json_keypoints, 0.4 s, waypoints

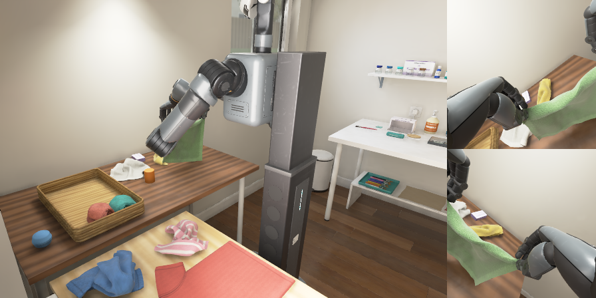R 507 -133 995, 5 1 -100, 100 1 5, 0, tips 15 42 121, 24 57 124, 6 59 124, -13 53 121. L 518 76 998, 6 0 -100, -100 1 -6, 1, tips 18 -41 122, 25 -59 125, 6 -58 124, -13 -53 121. Base. Camera -560 910 1378, 61 -70 -36, -75 -66 2
{"right": {"points": [501.0, -134.4, 1114.7, 497.1, -133.4, 994.4, 517.1, -133.3, 995.4], "thumb": [15.1, 41.6, 121.4], "index": [24.4, 57.0, 124.3], "middle": [5.6, 59.3, 124.1], "ring": [-13.1, 53.5, 120.9]}, "left": {"points": [510.6, 76.0, 1117.3, 507.5, 75.9, 996.9, 528.3, 75.7, 998.2], "thumb": [18.3, -40.9, 122.1], "index": [24.5, -58.7, 124.8], "middle": [5.6, -57.9, 124.3], "ring": [-13.1, -53.1, 120.7]}, "base": [0.0, 0.0, 0.000]}

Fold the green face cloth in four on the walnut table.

{"right": {"points": [484.9, -134.7, 1094.2, 477.0, -133.6, 974.0, 497.0, -133.4, 974.4], "thumb": [18.9, 53.2, 117.0], "index": [23.5, 48.7, 121.2], "middle": [5.6, 54.2, 122.1], "ring": [-13.2, 53.4, 120.9]}, "left": {"points": [496.2, 78.0, 1098.2, 489.1, 77.9, 978.0, 509.1, 77.7, 978.5], "thumb": [19.2, -56.2, 115.8], "index": [23.5, -47.0, 120.4], "middle": [5.6, -52.6, 121.9], "ring": [-13.2, -53.4, 120.8]}}
